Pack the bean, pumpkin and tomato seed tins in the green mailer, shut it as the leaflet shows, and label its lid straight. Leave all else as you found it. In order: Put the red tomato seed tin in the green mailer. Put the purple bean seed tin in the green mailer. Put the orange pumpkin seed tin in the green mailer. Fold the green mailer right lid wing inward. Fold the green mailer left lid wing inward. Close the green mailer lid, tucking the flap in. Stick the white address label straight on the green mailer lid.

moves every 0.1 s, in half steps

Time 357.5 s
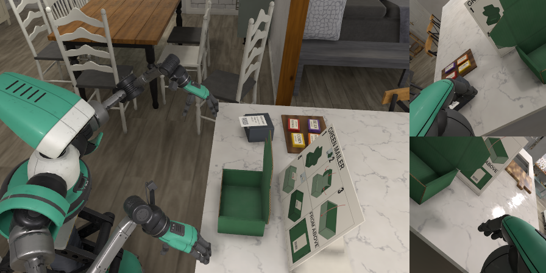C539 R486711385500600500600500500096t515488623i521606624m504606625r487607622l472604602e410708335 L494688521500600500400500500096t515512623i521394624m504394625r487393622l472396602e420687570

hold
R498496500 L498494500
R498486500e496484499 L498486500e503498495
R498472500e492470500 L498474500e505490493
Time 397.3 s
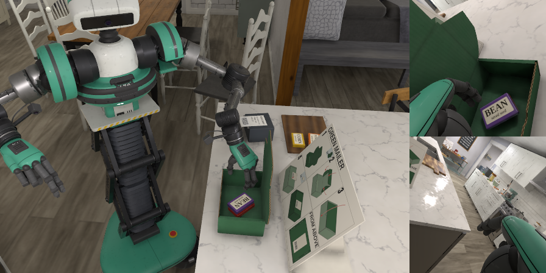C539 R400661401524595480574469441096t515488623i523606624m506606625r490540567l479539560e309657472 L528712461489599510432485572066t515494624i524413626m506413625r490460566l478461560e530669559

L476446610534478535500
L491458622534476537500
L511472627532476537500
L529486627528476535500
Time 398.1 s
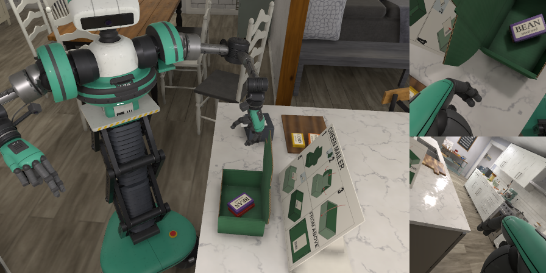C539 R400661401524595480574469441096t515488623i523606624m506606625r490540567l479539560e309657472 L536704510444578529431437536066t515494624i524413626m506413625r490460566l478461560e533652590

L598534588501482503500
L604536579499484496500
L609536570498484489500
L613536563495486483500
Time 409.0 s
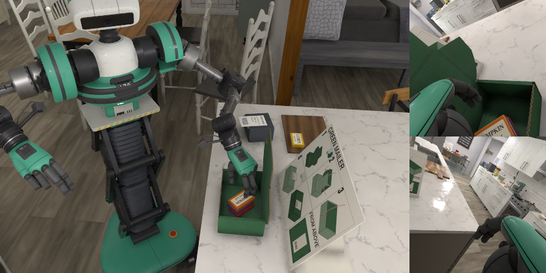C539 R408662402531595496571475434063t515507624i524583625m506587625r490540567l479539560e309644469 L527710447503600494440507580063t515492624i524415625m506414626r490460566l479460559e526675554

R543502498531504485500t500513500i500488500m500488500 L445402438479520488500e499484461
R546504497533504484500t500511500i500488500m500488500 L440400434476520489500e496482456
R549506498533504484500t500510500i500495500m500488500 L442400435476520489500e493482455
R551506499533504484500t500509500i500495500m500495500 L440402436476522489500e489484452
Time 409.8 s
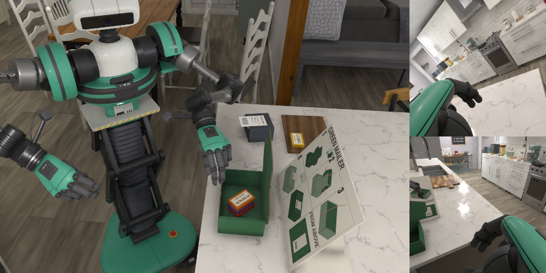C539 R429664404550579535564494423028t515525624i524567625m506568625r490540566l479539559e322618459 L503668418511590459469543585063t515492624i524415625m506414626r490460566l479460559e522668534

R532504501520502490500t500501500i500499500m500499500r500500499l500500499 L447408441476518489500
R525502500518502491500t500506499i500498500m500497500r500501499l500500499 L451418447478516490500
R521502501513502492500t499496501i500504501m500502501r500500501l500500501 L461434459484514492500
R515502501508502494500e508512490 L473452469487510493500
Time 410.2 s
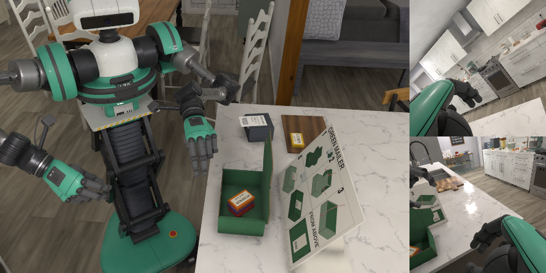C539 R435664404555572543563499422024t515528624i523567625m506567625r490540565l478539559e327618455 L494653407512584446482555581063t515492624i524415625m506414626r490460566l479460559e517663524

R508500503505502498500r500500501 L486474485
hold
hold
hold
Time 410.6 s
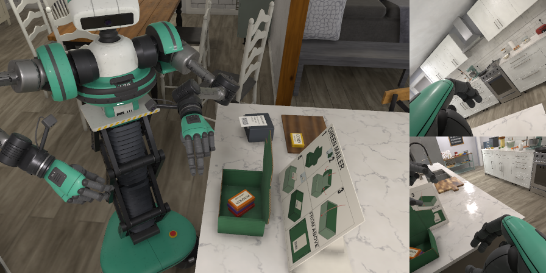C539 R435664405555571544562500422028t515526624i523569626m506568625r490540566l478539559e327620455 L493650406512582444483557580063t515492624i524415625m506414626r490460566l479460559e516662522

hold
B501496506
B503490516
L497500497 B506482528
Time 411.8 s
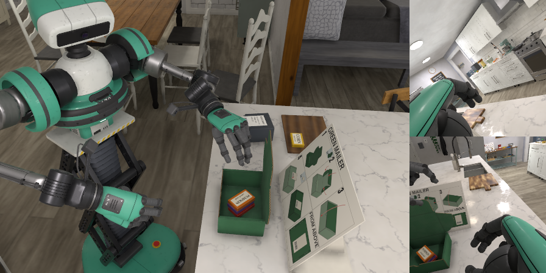C539 R468664390534571562588500453028t515526624i523569626m506568625r490540566l478539559e347620398 L521650415533582453453557567063t515492624i524415625m506414626r490460566l479460559e499661530

R503502497 B521449583
B520450580
B519453575
B517456570
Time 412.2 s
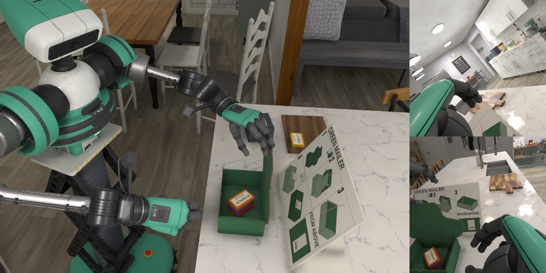C539 R489664388519571568596500474028t515526624i523569626m506568625r490540566l478539559e369620368 L535651423543582462439557555063t515492624i524415625m506414626r490460566l479460559e486661532

B515461562
B513466553
B510473543
B507479533
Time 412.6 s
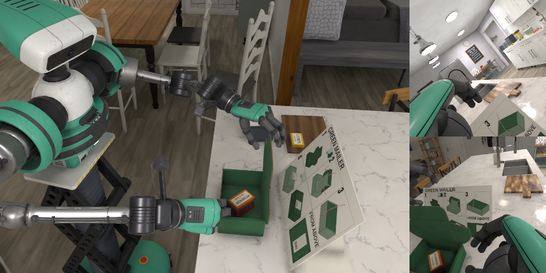C539 R502665389508571570599500488028t515526624i523569626m506568625r490540566l478539559e388620351 L543651430547582469431557546063t515492624i524415625m506414626r490460566l479460559e478661531

B504487521
hold
hold
hold
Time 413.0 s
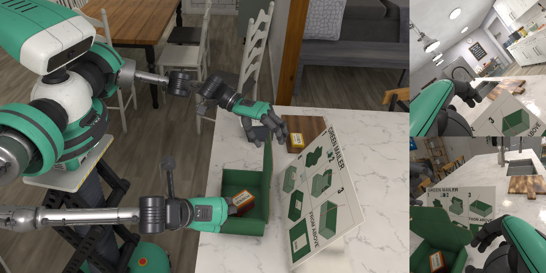C539 R504664390507571570600500490028t515526624i523569626m506568625r490540566l478539559e393620347 L544650433548582470430557544063t515492624i524415625m506414626r490460566l479460559e476661531

R499498503 B500500500
R498498492
R495496480498502501500
R491490471497504499500
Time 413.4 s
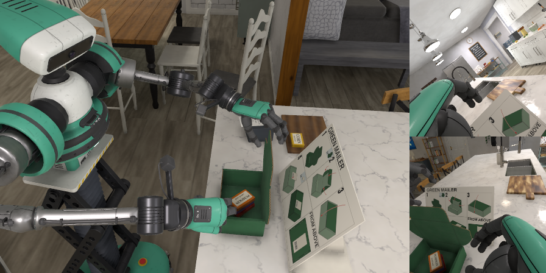C539 R504664388507571570599500489028t515526624i523569626m506568625r490540566l478539559e392620347 L544651432548582470430557544063t515492624i524415625m506414626r490460566l479460559e476661531

R488484464495504498500
R482482456495506498500
R478478446495508498500
R474480437496508500500e463508495
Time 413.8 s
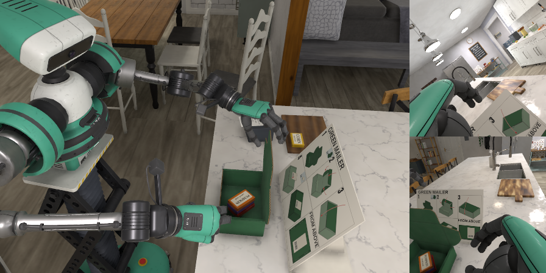C539 R500660378512574566599498484028t515526624i523569626m506568625r490540566l478539559e386621346 L544650433548582470430557544063t515492624i524415625m506414626r490460566l479460559e476661531

R471480432496508500500e461510496
R468482429496510500500e463516495
R463484429496510502500e460528494
R459488431496510502500e464534494
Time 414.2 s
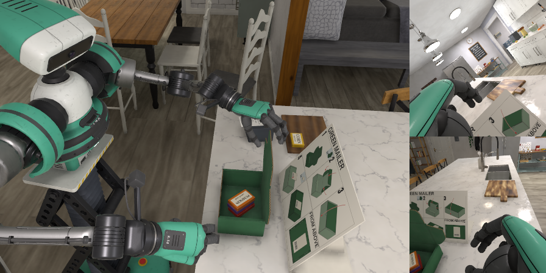C539 R494656362517576563597498477028t515526624i523569626m506568625r490540566l478539559e378625345 L544650433548582470430557544063t515492624i524415625m506414626r490460566l479460559e476661531

R459494435497510503500e467538495
R460500441500508504500e470546496
R463506449502506505500e479552497
R469514457502506505500e488556499
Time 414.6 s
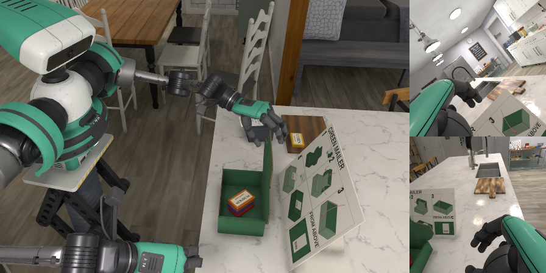C539 R486656350519576562596500471028t515526624i523569626m506568625r490540566l478539559e372635344 L544650433548582470430557544063t515492624i524415625m506414626r490460566l479460559e476661531

R479520468502504505500e497558499 Le500504500
R493524475504504505500e513568500
R514530478507504501500e530580504
R537546485512506497500e551592510
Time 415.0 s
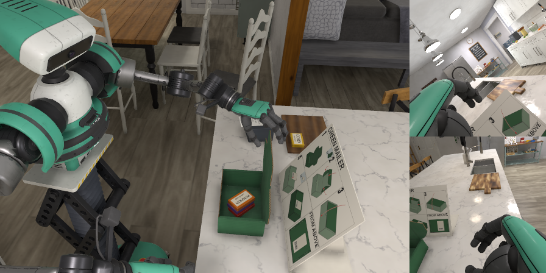C539 R485662344520574565594503467028t515526624i523569626m506568625r490540566l478539559e374650344 L543650433548582470430557544063t515492624i524415625m506414626r490460566l479460559e476661531

R561556499513504494500e566596518
R577556520513502494500e581590527
R589552541512500497500e590576534
R594544562510496498500e595562540
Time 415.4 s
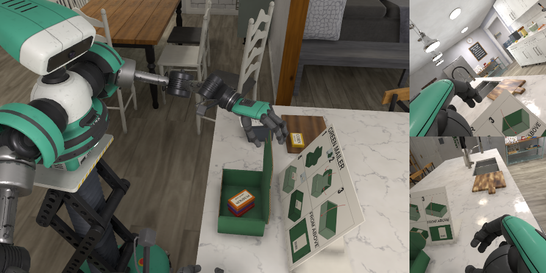C539 R501673349523566571594503467028t515526624i523569626m506568625r490540566l478539559e390668349 L544651433548582470430557544063t515492624i524415625m506414626r490460566l479460559e476661531

R598532580507492497500e598548545
R597520596504490498500e597536553
R594506604501490497500e596522555
R587496610497488497500e589510556
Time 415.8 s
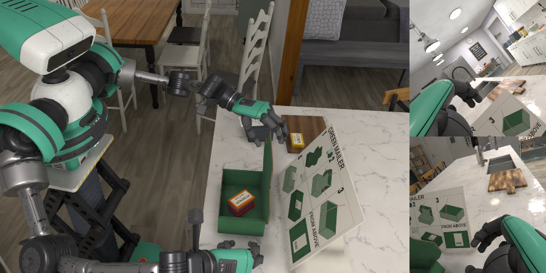C539 R521677368518564575597503474028t515526624i523569626m506568625r490540566l478539559e411675359 L544650433548582470430557544063t515492624i524415625m506414626r490460566l479460559e476661531

R578490612495488498500e582502555
R569482612495488498500e573496554
R557478606495488498500e565490552
R549476597492488497500e557486547
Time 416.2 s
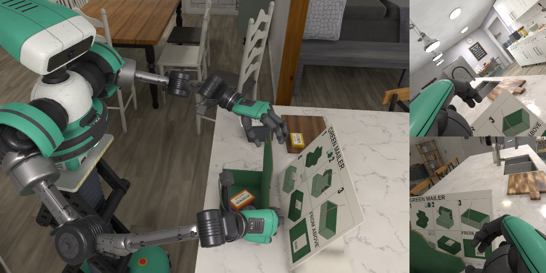C539 R535674391511567574599502484028t515526624i523569626m506568625r490540566l478539559e427674371 L544651433548582470430557544063t515492624i524415625m506414626r490460566l479460559e476661531

R539476585492490497500e546486543
R529478573493492499500e536486536
R519482557495494498500e526488528
R513486543495496498500e518492520
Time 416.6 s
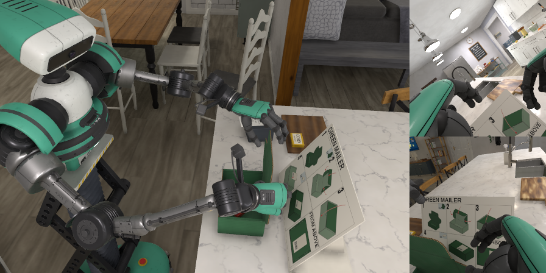C539 R541671404507570571599500490028t515526624i523569626m506568625r490540566l478539559e436671378 L544650433548582470430557544063t515492624i524415625m506414626r490460566l479460559e476661531

R509490524
hold
hold
hold
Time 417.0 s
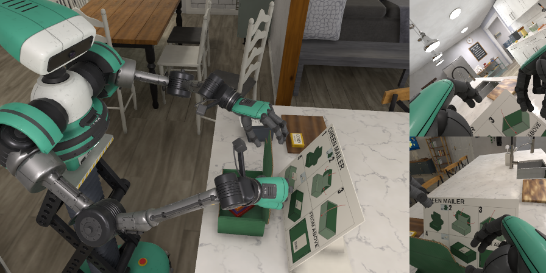C539 R541670406507571570600499490028t515526624i523569626m506568625r490540566l478539559e437670380 L544651433548582470430557544063t515492624i524415625m506414626r490460566l479460559e476661531

R500510513500498500500 L497498497
R499520527 L494498496
R499524531 L493498494
R499520527502500499500 L494498496
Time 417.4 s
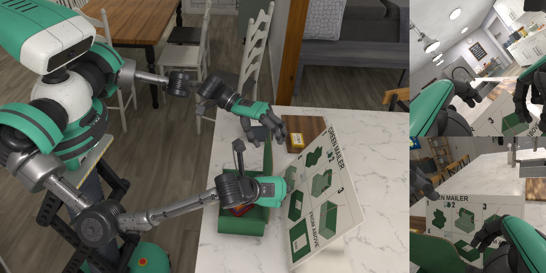C539 R541673411507571570600499491028t515526624i523569626m506568625r490540566l478539559e437672381 L543650432548582470430557544063t515492624i524415625m506414626r490460566l479460559e476661530

R500512515
L497498499
hold
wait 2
B500502500
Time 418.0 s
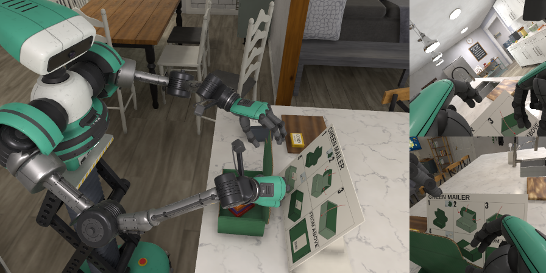C539 R542675412507570571600499491028t515526624i523569626m506568625r490540566l478539559e437674382 L542650432548582470430557544063t515492624i524415625m506414626r490460566l479460559e476661530

B501505499
hold
hold
hold
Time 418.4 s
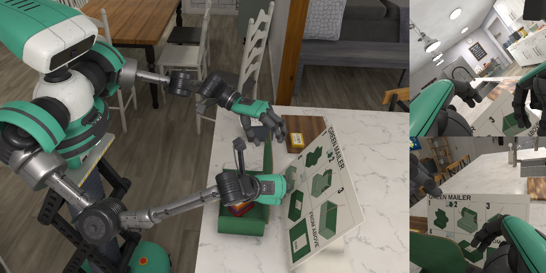C539 R542675414507571571600499491028t515526624i523569626m506568625r490540566l478539559e437674383 L543650433548582470430557544063t515492624i524415625m506414626r490460566l479460559e477661531

hold
hold
hold
hold
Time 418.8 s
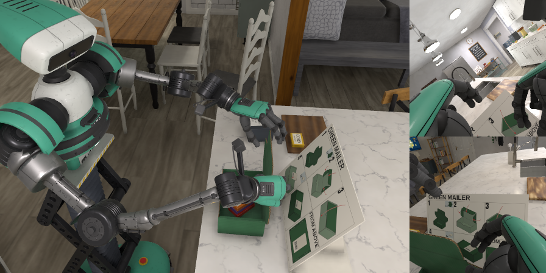C539 R542675413507570571600499491028t515526624i523569626m506568625r490540566l478539559e437674383 L543650432548582470430557544063t515492624i524415625m506414626r490460566l479460559e477661531

R507522506 L521514488
R510546507 L540526473
R512560508 L551536463
R513558509 L553536462
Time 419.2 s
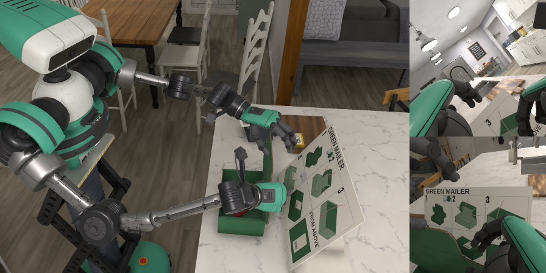C539 R544684415507570571600499491028t515526624i523569626m506568625r490540566l478539559e437676385 L551656427548582470430557544063t515492624i524415625m506414626r490460566l479460559e477661526

R510548517 L551538472499500498500
R505538526 L544536486
R502530532 L539536498
R501524530 L532532498
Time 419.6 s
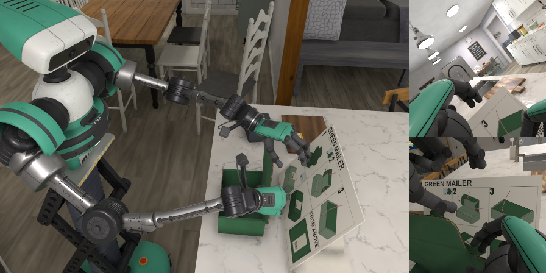C539 R545692420507570571600499491028t515526624i523569626m506568625r490540566l478539559e436679388 L560663424548582470431557544063t515492624i524415625m506414626r490460566l479460559e477662520

R501514517 L522520499
R500506504
hold
Rt500503500i500496500m500498500
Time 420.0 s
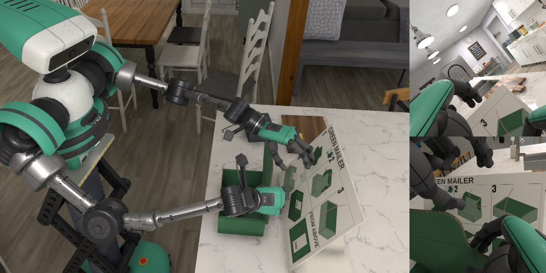C539 R545693421507570571600499491028t515526624i523569626m506568625r490540566l478539559e436680389 L562665424549582470431557544063t515492624i524415625m506414626r490460566l479460559e476662518

Rt500505500i500494500m500495500
Rt500505500i500494500
Rt500504500i500494500m500495500
Rt500504500i500494500m501495500
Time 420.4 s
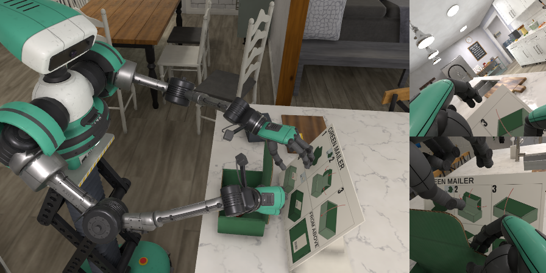C539 R545693421507570571600499491015t515531624i523561626m506562625r490540566l478539559e436680389 L562665424549582470431557544063t515492624i524415625m506414626r490460566l479460559e476662518

Rt500504500i500494499m501495500
Rt500504500i500493499m500495500
Rt500504500i500494500m500495500
Rt500504500i500495500m500495500
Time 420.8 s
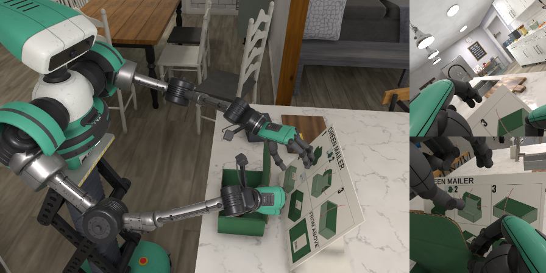C539 R545693421507570571600499491004t515536624i524554626m506556625r490540566l478539559e436680389 L562665424549582470431557544063t515492624i524415625m506414626r490460566l479460559e476662518

Rt500504500i500500499m500495500
Rt500505500i500501500m500496500
R500504500t501507497i499495498m499497498 L496504500
R500508500t502520491i497487496m499491494r500500497l501500498 L496510500
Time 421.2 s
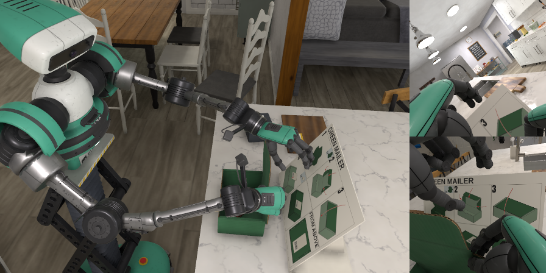C539 R545693421507570571600499491000t516539624i524553625m506553625r490540566l478539559e436680389 L561666424549582470431557544063t515492624i524415625m506414626r490460566l479460559e476662519

Rt504532483i496482492m498484490
R498506501498500501500t504534481i495482491m499484490r500500497l501500497
Rt504533482i497481491r500500497l501500497 L500500500
Rr500500497
